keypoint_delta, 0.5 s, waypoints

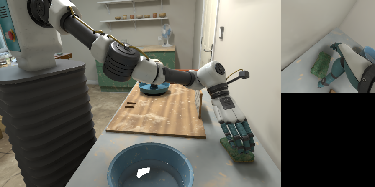R 295 354 489, 20 98 0, 4 -1 -100, 96, tips 15 -26 115, 21 120 115, 4 121 116, -12 121 113, -28 115 94. Base. Camera 412, -2 36 93, 100 5 0

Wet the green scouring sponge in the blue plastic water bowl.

R500542499500500501501501501t500499499i500500500m500500500r500500500l499503497 B500500500
